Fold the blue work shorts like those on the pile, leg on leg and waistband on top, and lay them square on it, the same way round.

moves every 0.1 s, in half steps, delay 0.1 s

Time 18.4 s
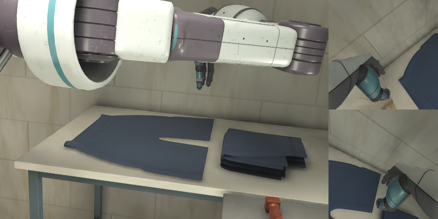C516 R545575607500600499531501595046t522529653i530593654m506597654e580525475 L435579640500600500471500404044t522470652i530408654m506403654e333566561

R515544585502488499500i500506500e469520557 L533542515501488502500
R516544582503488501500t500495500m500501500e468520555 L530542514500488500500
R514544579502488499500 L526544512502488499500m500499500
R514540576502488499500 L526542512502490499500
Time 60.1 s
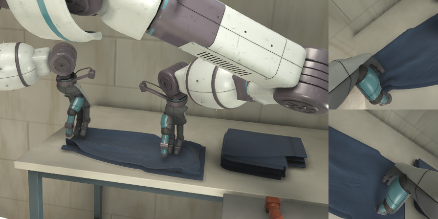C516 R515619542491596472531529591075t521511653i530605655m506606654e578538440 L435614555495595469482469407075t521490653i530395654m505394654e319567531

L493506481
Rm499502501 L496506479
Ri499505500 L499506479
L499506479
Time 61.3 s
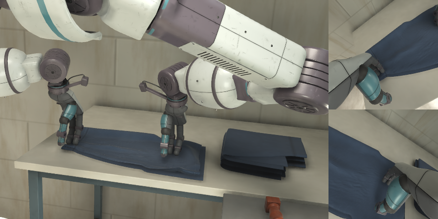C516 R515619542491596472531529591075t521511653i529605655m505605654e578538440 L433618544494595469482468407075t521490653i530395654m505394654e315570526

Ri501505500 L500508493
Lm501501500
hold
L501502502i500500501
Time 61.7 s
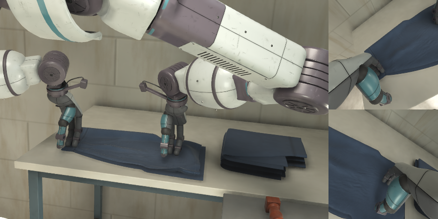C516 R515619542491596472531529591075t521511653i530605655m506605654e578538440 L433619543494595469482469407075t521490653i530394654m506394654e315571526

Rm501502501
L501504502i499501501
Ri500505500
Rm500502500 L501506502
hold
L500504500500498500500i500500499
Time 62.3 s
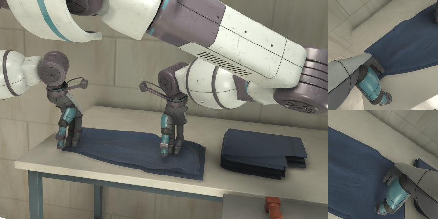C516 R515619542491596472531529591075t521511653i530605655m506605655e578538440 L433619543494595469482469407075t521490653i529395655m506395654e315571526

L500504500m499500500
hold
L501504502m499499500
Li500499500
Rm499502501 L500506500
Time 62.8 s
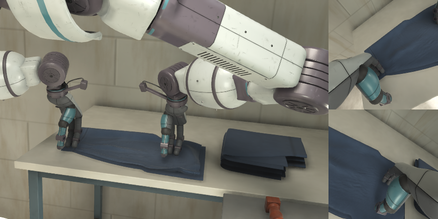C516 R515619542491596472531529591075t521511653i530605655m506605654e578538440 L433619543495595469482469407075t521490653i530395654m505395654e315571525

hold
hold
R501502497t500501500i500501500m500499500 L501496502m501499501
R501492497t500505500i500496500m500495500 L501486502i500499501
R502484499 L501480502
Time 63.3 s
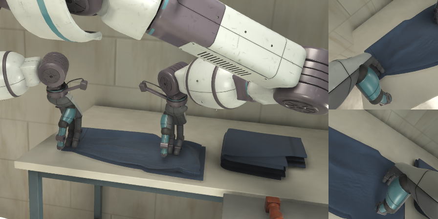C516 R515619542491596472531529591075t521511653i530606655m506606655e578538440 L433619543495595470482469407075t521490653i530395654m505395654e315571525

R501476502i500495500m500495500 L500476500
R500474500t500500499i500499500m500499500 L500474500i500501500
R497476499500498500500t500507500i500495500m500497500 L500474500500502500500m500501499
R497476502502492499500t499500500i500499500m500499500 L496472505503508501500
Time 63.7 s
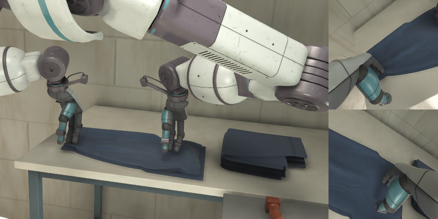C516 R515615542491595471531530590066t522515653i530602655m506600655e578537440 L433614543495595469482469407076t521490653i530394655m506394655e316570527

R494474506503484501500t500503500i500498500m500498499 L490470511504516500500
R489472509503478501500t500499500m500500499 L482466523506520499500
R483474511504476500500 L473466533508520497500
R476474515504476500500t500499500m500501500 L467464542508520497500
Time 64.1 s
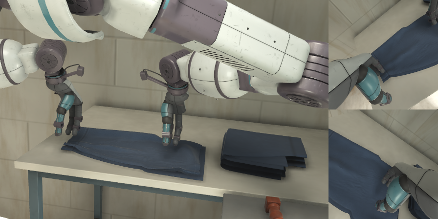C516 R514609543493596472522529593061t521518653i530599655m506598654e579535440 L431608545492596473474472408075t521490653i530395655m506395654e313566529

R474474519504478500500 L461462548505518497500e448446507
R472476522506478501500 L459464551505518497500
R471480521506478501500 L460468553508520497500
R469486519504478500500 L463472551508520497500
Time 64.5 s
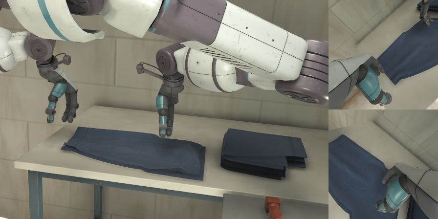C516 R508603547499597475504525597062t521517653i530599655m506599654e578534444 L423600557491598480459478412075t521490653i530395655m506395654e301553530

R468490520504478500500e494498528 L466474547505520497500
R465496519504474502500 L469478545505520497500
R462500522504470502500 L471480544504520495500
R456502520504468502500 L471484544504520495500
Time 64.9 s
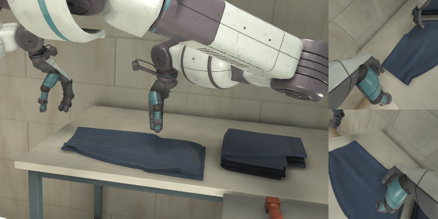C516 R503601551502598478490522597062t521517653i530599655m506599654e577534448 L417595566490598485447482417075t521490653i530395655m506395654e295547529

R453502522504468502500 L471486544504522495500
R445500522502468503500 L472486546504522495500
R440502521502468503500 L472486546501520494500
R437504520502468503500 L473486547501520494500
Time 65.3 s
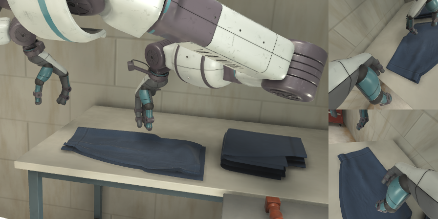C516 R491601556506598481465520592062t521517653i530599655m506599654e573537458 L410591576491599490433487427075t521490653i530395655m506395654e287539526

R436504521504468502500e477508547 L473486547504522495500
R434502522505468504500 L475488546504522495500
R431502522505468504500 L474488545504522495500
R430504520502468503500 L475490544504520495500
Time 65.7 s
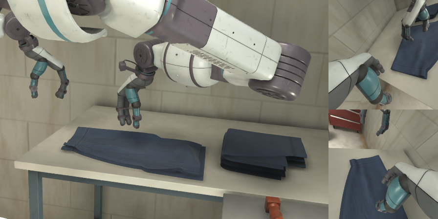C516 R480602560508599485447517583062t521517653i530599655m506599654e569538466 L406589585493600493424490436075t521490653i530395655m506395654e284535526

R432502519502468503500 L477490543502520496500
R434502520504468502500 L479492542502522496500e495482503
R438504518504468502500 L479492542504522495500
R440504516505468504500 L481494538504522495500
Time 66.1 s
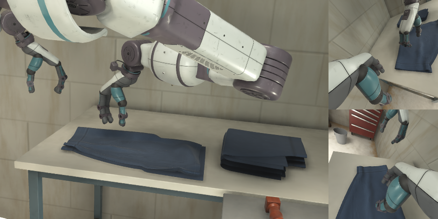C516 R466603565510599489429515569062t521517653i530599655m506599654e563541476 L401587594495600496415494448075t521490653i530395655m506395654e283532526

R443506514503468505500 L482496535501522494500
R449506513504468502500e470502540 L485496533501522494500
R455504511504468502500 L487498532504520495500
R459506509502472503500 L489500528503516498500
